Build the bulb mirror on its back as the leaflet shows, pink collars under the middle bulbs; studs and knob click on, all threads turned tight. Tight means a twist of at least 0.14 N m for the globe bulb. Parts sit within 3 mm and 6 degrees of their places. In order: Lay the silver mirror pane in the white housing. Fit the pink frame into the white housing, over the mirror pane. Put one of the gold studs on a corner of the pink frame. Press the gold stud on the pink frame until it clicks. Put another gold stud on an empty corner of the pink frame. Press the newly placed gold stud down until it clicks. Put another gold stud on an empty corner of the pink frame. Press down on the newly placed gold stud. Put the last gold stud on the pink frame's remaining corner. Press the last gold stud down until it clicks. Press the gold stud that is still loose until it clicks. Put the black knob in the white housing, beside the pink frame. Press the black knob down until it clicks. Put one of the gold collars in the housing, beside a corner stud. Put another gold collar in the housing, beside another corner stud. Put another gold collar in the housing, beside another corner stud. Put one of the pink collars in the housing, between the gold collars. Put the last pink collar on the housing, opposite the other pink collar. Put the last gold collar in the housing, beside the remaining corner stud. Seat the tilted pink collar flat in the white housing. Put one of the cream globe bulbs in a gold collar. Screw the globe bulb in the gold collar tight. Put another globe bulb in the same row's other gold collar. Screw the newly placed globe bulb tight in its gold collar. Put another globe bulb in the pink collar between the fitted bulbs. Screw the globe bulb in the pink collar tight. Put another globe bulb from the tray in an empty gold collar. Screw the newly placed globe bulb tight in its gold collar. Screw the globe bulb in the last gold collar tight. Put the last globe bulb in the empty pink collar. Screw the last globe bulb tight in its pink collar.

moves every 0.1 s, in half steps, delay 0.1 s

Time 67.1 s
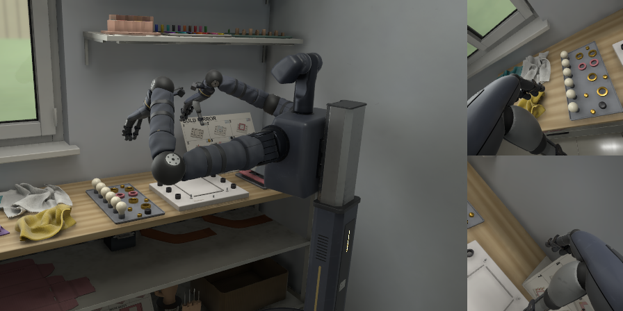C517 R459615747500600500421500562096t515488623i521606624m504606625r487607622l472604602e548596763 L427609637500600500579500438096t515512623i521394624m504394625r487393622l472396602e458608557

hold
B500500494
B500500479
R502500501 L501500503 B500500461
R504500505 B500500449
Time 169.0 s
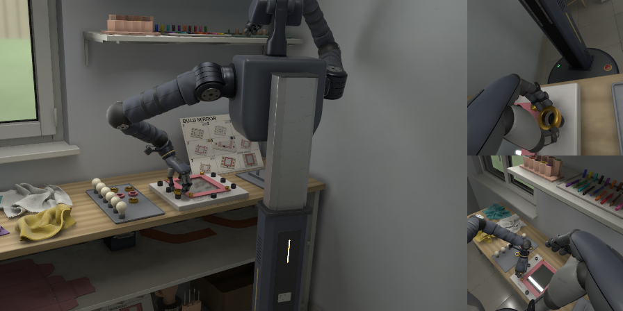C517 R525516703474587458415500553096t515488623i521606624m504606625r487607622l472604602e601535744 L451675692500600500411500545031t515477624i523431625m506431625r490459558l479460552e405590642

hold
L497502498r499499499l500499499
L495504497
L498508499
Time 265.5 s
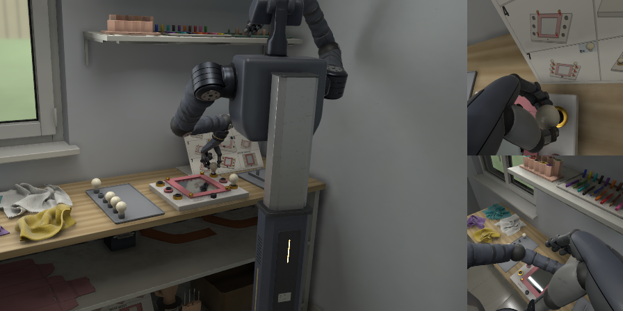C517 R525516703474587458415500553096t515488623i521606624m504606625r487607622l472604602e601535744 L484671765521597488586476454030t515476624i524432625m505431625r490460559l479460554e452607691

L502502504500612500500t500489498i499505499m501504499r500499498l500499498
L503500502500612500500t499488498m500505499r500499498e454474491
L503500499501614498500t500482496i499507499m500507498l500499499
L503502499501610498500i499508498r499499499
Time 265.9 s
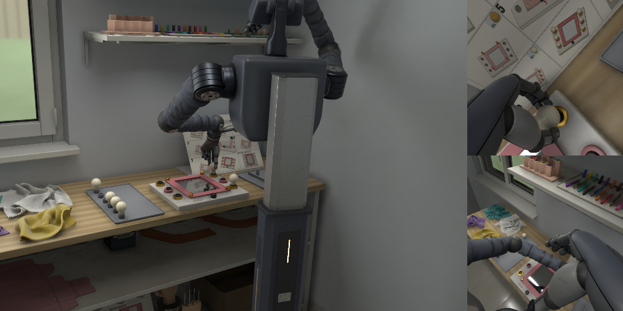C517 R525516703474587458415500553096t515488623i521606624m504606625r487607622l472604602e601535744 L484671765508597476532475409031t516478624i524432625m506431625r490459557l478459552e441602689

L502502501503602499500t499484496r499499499e485470509
L502502501501596498500t499485496
L502500501501594498500t499486497i499507499m500506498
L501500498501594498500t499487497
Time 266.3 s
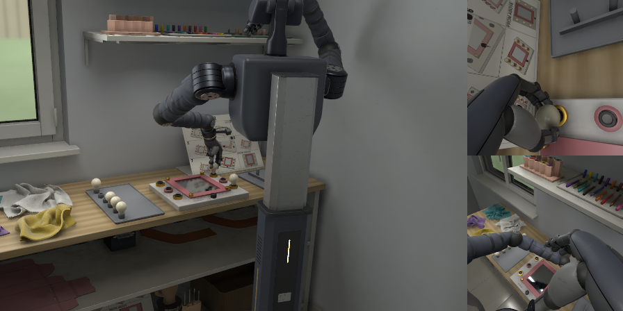C517 R525516703474587458415500553096t515488623i521606624m504606625r487607622l472604602e601535744 L484671765489597478457475413030t516477624i524431625m506431625r490458556l478458551e438596691

L501502498501594498500t499486497
L501502498501596498500
L501502498500602500500t498488497i499506498
L499502497500608500500m500505498
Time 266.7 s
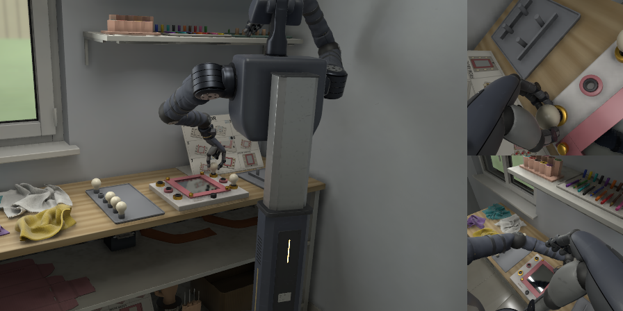C517 R525516703474587458415500553096t515488623i521606624m504606625r487607622l472604602e601535744 L484671765477597490411475461031t516477624i524431626m506431625r489457556l478458551e443596695

L500500500501594498500t499494499i499503499m500503499
L500500500499560497500t500499500i500501500m500501500
L502500501500508500500t500502500i500499500m500499500
L502500504500446500500t500503500i500498500m500498500e466502486
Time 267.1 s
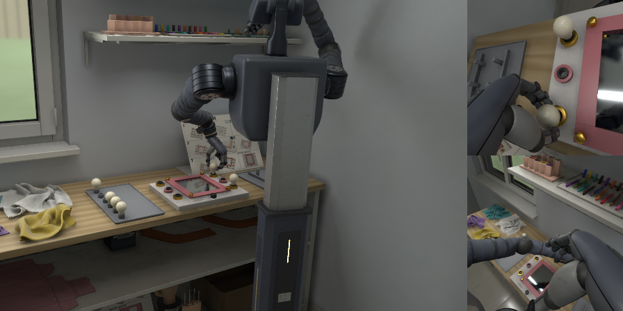C517 R525516703474587458415500553096t515488623i521606624m504606625r487607622l472604602e601535744 L484671765477597508408476531032t516477624i524430625m506430625r489457556l478458551e454594701

L500502504500406500500t500503500i500496500m500496500
L498500503500396500500t500503500i500496500m500496500
L501500503501400498500t500502500i500496500m500497500r500500501l500500501
L501498503501404498500t499501500r500500503l501502503
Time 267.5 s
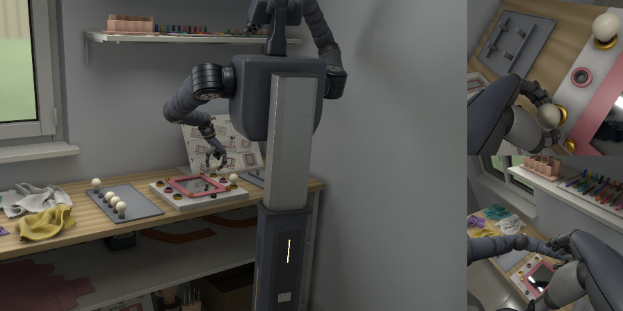C517 R525516703474587458415500553096t515488623i521606624m504606625r487607622l472604602e601535744 L484671765476597494406475477039t516481624i524426625m506426625r489457556l478458551e445595696

L499500502500406500500i500499500r501503505l500501503
L499500502500406500500r500502506l501502505
L499500502501406498500r500501503
L497500501501404498500r500500502l500500503
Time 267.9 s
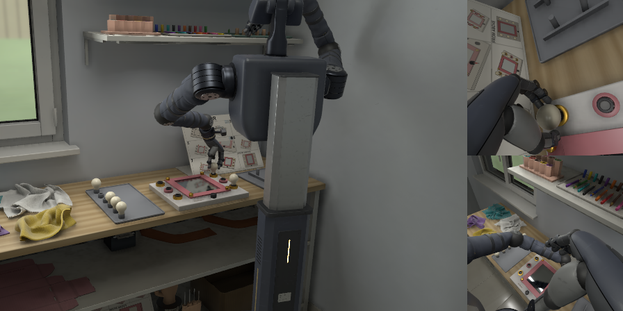C517 R525516703474587458415500553096t515488623i521606624m504606625r487607622l472604602e601535744 L484671765484597481438475426042t515482624i524424625m506425625r490459560l478460554e438597691

L497500501500398500500r500500502l500500502
L497500501500394500500
L497500501500390500500r500500502l501500501e532522505
L496500500500388500500r500500502l501500501
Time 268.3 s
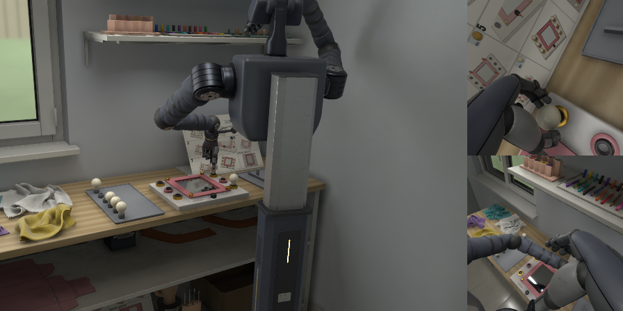C517 R525516703474587458415500553096t515488623i521606624m504606625r487607622l472604602e601535744 L484671765504597476514476404042t515482624i524424625m506425625r490460564l478461558e440601688

L497500498500388500500r500500502
L498500496499388502500t500495500i500505500m500505500e558516519
L499500494497388501500
L500500496497402501500t500495500i500505500m500505500
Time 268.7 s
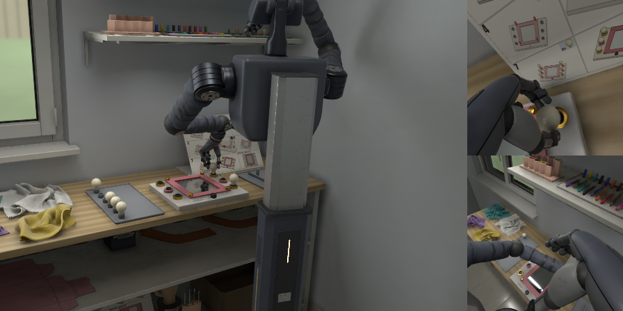C517 R525516703474587458415500553096t515488623i521606624m504606625r487607622l472604602e601535744 L484671765519597485575476439042t515482624i524424625m506425625r490460566l479461559e450606691

L500502496499436502500t500497500i499501500m500501500
L500502500500486500500t501488497i499505499m500505498r500500498l500500499
L501500503500550500500t503475493i498511497m499511496r500500497l500500497
L500500504500594500500t504468489i498515496m499515494e445486487
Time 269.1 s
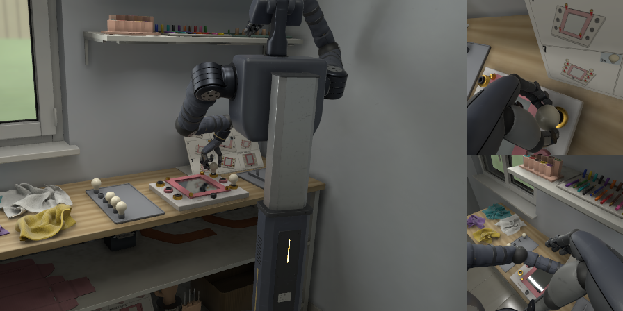C517 R525516703474587458415500553096t515488623i521606624m504606625r487607622l472604602e601535744 L484671765524597498596476489033t514478624i523430625m506430625r490460566l479461559e458607693

L500500504500610500500t503470490i499513496r500500497l501500497
L500500504500612500500t502470490i499515496m500515494r500500497
L501500503500612500500t501472491i499513496m500514495l501499498e445478487
L501500503500614500500t501475492i499511497m500512496r500500497l500500498
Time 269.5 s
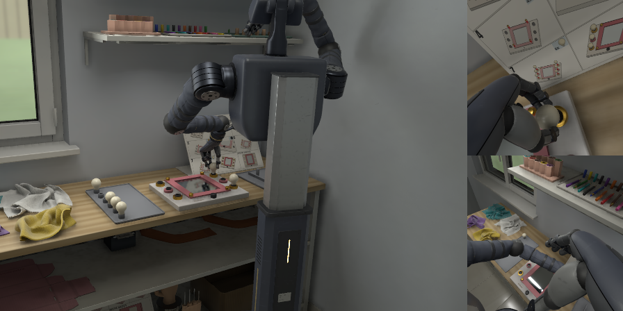C517 R525516703474587458415500553096t515488623i521606624m504606625r487607622l472604602e601535744 L484671765516597481562475426030t516476624i524432625m505431625r490460562l479461555e446604690

L503500502500614500500t500479494i499509498m501510497l500500498
L503500502503610499500t499482496i499507499m501508498r500499497l500500498e473470502
L502500501503602499500t499485497i499506499m500507498l500499498
L502500501501596498500t499487497i499505499m500506498e494474513
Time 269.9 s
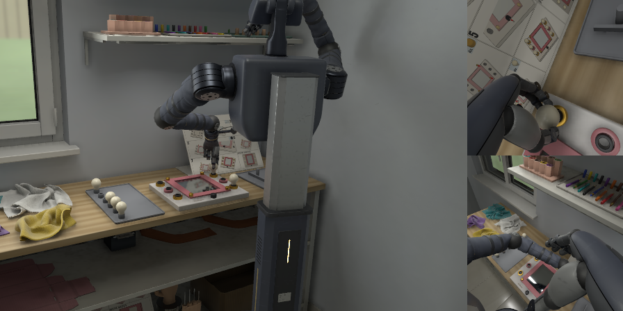C517 R525516703474587458415500553096t515488623i521606624m504606625r487607622l472604602e601535744 L485671765498597475496475403030t516477624i524432625m506431625r490460559l479460553e438599689

L502502501500594500500t499489498i499504499m500505498r500499499l500499499
L502502501500594500500t498491498i499503499l500499499
L501500498501594498500t498490498m500504499r500499499
L501500498501596498500t498487497i499504499m500505498r499499499
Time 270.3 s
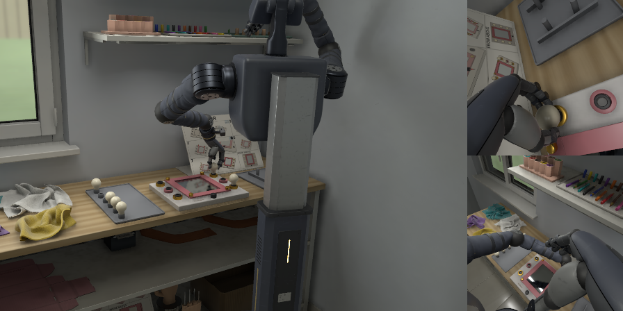C517 R525516703474587458415500553096t515488623i521606624m504606625r487607622l472604602e601535744 L485672765481597484427475437031t516478624i524431625m506431625r490459557l478459551e439595693

L500500500499600497500t499483496i499507499m500508498r499499499
L500502500498606499500t499481495i499509498m500509497
L501500498500598500500t499488497i499506499m500506498
L501500498501568498500t500498500i500501500m500502500
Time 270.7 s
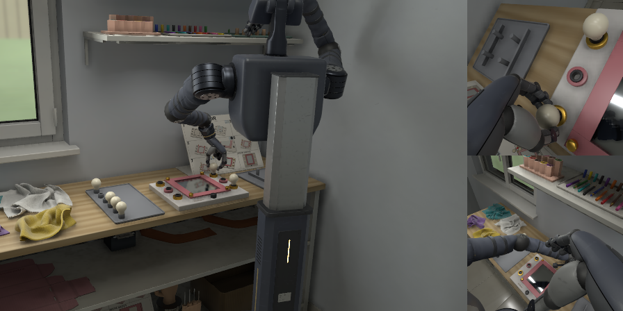C517 R525516703474587458415500553096t515488623i521606624m504606625r487607622l472604602e601535744 L484672765475597501403475504031t516476624i524431625m507430625r490458556l478458551e449594699

L502500501499522497500t500502500i500499500m500499500
L501500503500458500500t500503500i500497500m500497500e473500490
L500500504499410502500t499503500i500496500m500496500
L500500504500396500500t500503500m500496500
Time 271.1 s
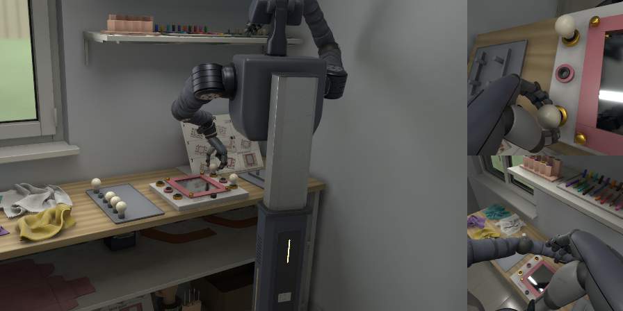C517 R525516703474587458415500553096t515488623i521606624m504606625r487607622l472604602e601535744 L484672765476597505405475519035t516479624i524429625m507429625r490458556l478458551e452594700

L501500503501398498500i500498500r500500502l500501501
L499500502501402498500t499501500r500501504l500501504
L499500502500404500500i500499500l500501503
L499500502500406500500r500501506l501501505
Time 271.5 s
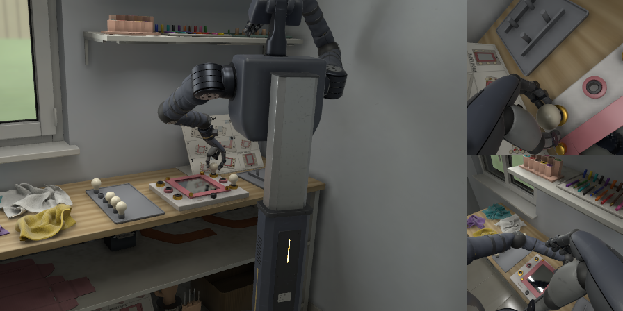C517 R525516703474587458415500553096t515488623i521606624m504606625r487607622l472604602e601535744 L484672765479597487419475447041t516482624i524426625m507425625r490458558l478459552e441595693

L499500502501406498500i500499500
L497500501501406498500r500501505l500500503
L497500501500402500500r500500502l500500502
L496500502500398500500r500500502
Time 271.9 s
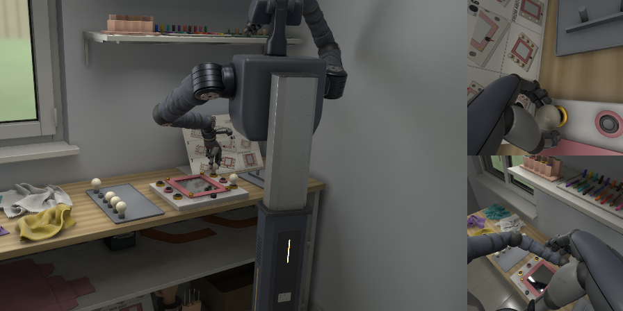C517 R525516703474587458415500553096t515488623i521606624m504606625r487607622l472604602e601535744 L484672765491597478464476410042t515482624i524425626m507425625r490459563l478460557e437597690

L497500501500394500500
L497500498500390500500l501500501e538520511
L497500498500388500500
L497500498499388502500t500495500i500505500m500505500l501501501
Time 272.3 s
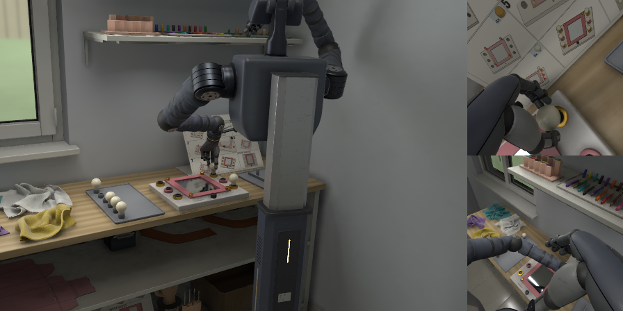C517 R525516703474587458415500553096t515488623i521606624m504606625r487607622l472604602e601535744 L484672765512597479547476415042t515482624i524425626m507425625r490459566l478460559e443602690

L498500496497388501500
L499500494497394501500t500499500i500506500m500505500e562508522
L500502496499424502500t501493499i499502499m499502499r500500499l500500499
L501500498500460500500t502480495i499507498m499507497r500500497l500500498
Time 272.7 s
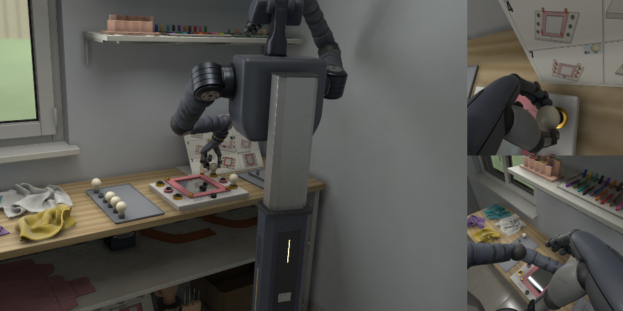C517 R525516703474587458415500553096t515488623i521606624m504606625r487607622l472604602e601535744 L484672765523597492592475469035t514480625i524429626m507429625r490459566l479461560e455606693

L501500498500484500500t503468490i498513496m499513494l501500497
L498500499t504468489i498515496m500515494r500500497
Lt504468489i498517496m500517494r500500497l501499497
Lt503469489i498515495m500516494
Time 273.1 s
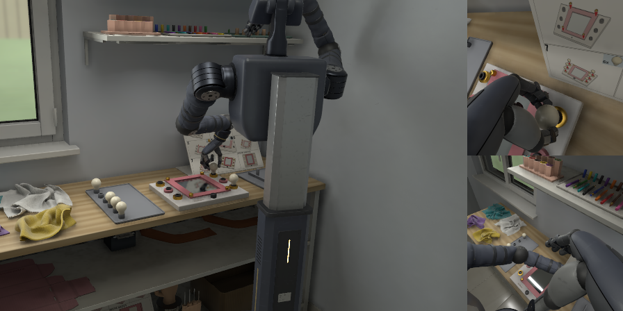C517 R525516703474587458415500553096t515488623i521606624m504606625r487607622l472604602e601535744 L484672765524597499597476496030t514476624i523431625m506430625r490460564l479461557e459606694

L498500499498508499500t503474491i499513496m499514495r500500497l500500498
L499500502500548500500t502479494i499509498m500510497r500500497l500500498
L501500503500590500500t501483496i499507499m500508498l500500498e447490486
L501500503500608500500t500486497i499506499m500507498r500499497l500499498
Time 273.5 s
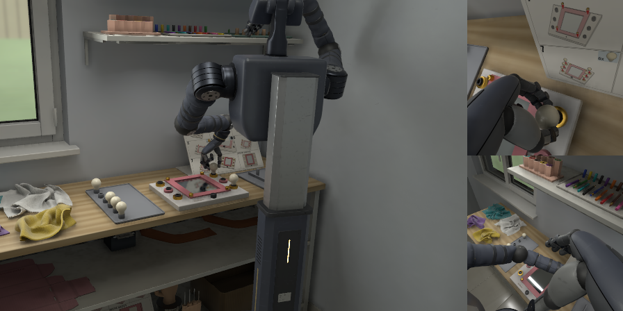C517 R525516703474587458415500553096t515488623i521606624m504606625r487607622l472604602e601535744 L484672765524597495595475481030t515476624i524432625m506431625r490460560l479460554e456606693

L501502503500612500500t500488498i499505499m500506498l500499498
L502502504500612500500t499490498i499503499m500504499e446478485
L503502502500612500500t499491498r500499499l500499499
L503502499500610500500t499489498
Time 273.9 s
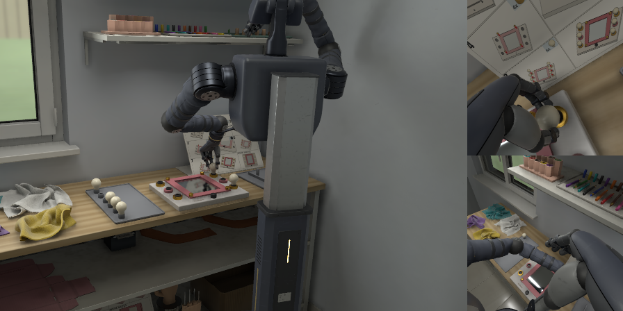C517 R525516703474587458415500553096t515488623i521606624m504606625r487607622l472604602e601535744 L484672765515597480559475423031t515477624i524432625m506431625r490459557l478459552e444602690

L503500499501608498500t500486497i499505499m500506498r500499499e469474497
L502502501501604498500t500482496i499508498m500508497r499499499e479466508
L502502501501598498500m500509497
L500500500503592499500t499481495i499509498
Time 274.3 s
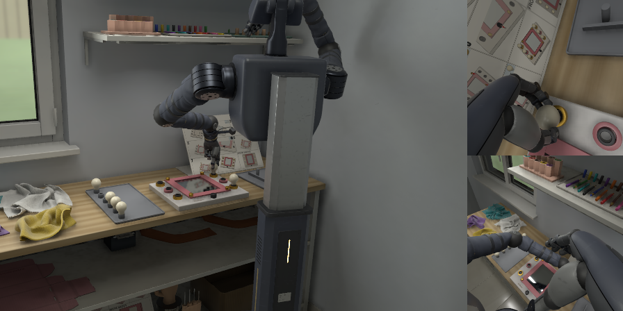C517 R525516703474587458415500553096t515488623i521606624m504606625r487607622l472604602e601535744 L485672765494597476475475406031t515477624i524432625m506431625r490458556l478459551e438597690

L500500500501590498500i499508498r500499500
L500502500500592500500
L500502500501594498500t498483496
L500500500501596498500
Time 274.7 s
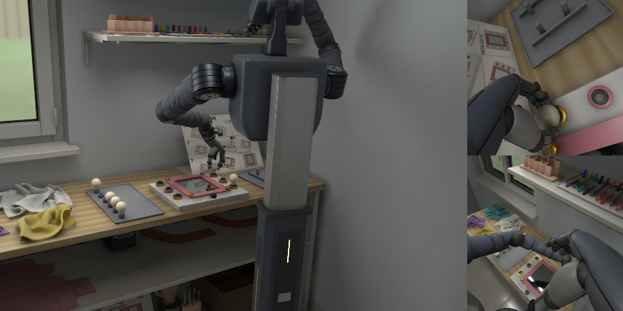C517 R525516703474587458415500553096t515488623i521606624m504606625r487607622l472604602e601535744 L484672765481597484426475437030t516477624i524432625m506431625r490457556l478459551e440595693

L500502500500602500500
L500502500500608500500t498485497i499507499m500508498
L500500500501586498500t499493499i499503499m500503499
L500500500499548497500t500501500i500499500m500499500
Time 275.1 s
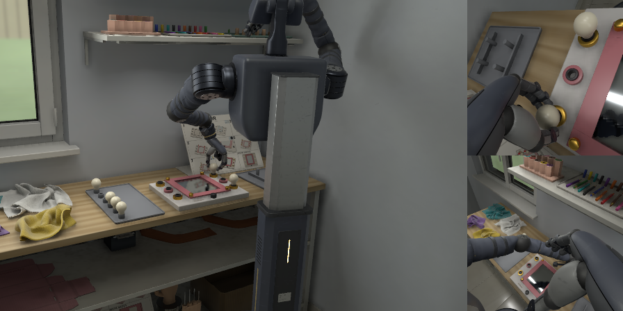C517 R525516703474587458415500553096t515488623i521606624m504606625r487607622l472604602e601535744 L484672765475597504404475514030t515477624i524431625m506431625r490457556l478459551e451594700

L501502503500488500500t500502500i500498500m500498500e493496503
L501502506500430500500t499503500i500497500m500497500
L500500504500400500500t500503500i500497500m500496500
L501498503500396500500t500503500
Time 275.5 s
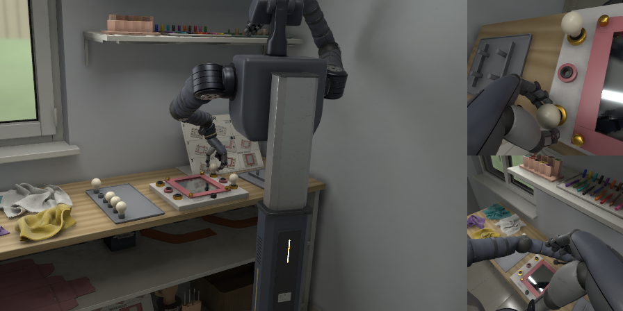C517 R525516703474587458415500553096t515488623i521606624m504606625r487607622l472604602e601535744 L484672765476597505405475518035t516479624i524429625m506429625r490457556l478459551e450594700

L501498503501400498500t500502500i500498500m500498500r500501502l500501501e451498472
L502500501501404498500i500498500r500503504l500501503e463508473
L499500502500406500500r500502507l501503504e477524469
L497502501498406499500l501501505
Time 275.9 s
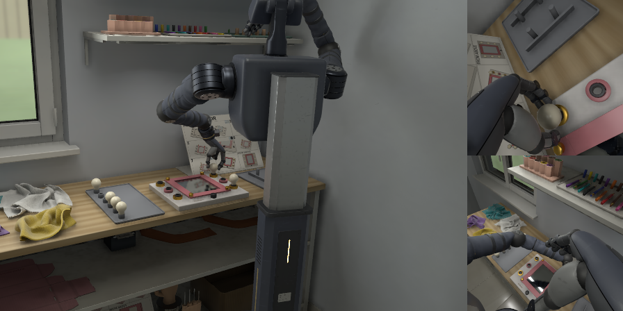C517 R525516703474587458415500553096t515488623i521606624m504606625r487607622l472604602e601535744 L484672765479597487419475447041t515482624i524426625m507425625r490458557l478459552e440595693

L496500502501406498500r500500504
L497500501500402500500l500500502
L497500501500398500500r500500502l500500502
L497500501500392500500r500500502
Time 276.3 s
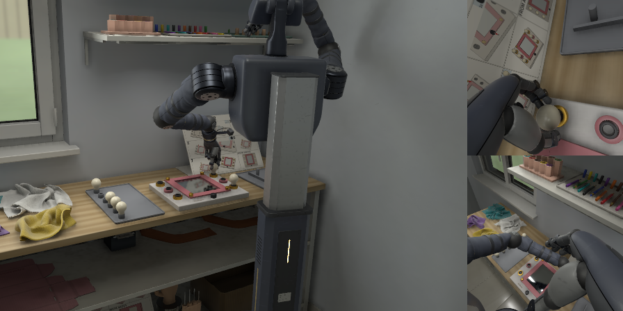C517 R525516703474587458415500553096t515488623i521606624m504606625r487607622l472604602e601535744 L484672765496597476482476405042t515482624i524425625m507425625r490459564l478461557e438600689

L497500501500390500500l501500502
L497500498499388502500e547520512
L497500498499388502500t500499500i499501500m500501500
L498500496499388502500t500495500i499505500m500505500
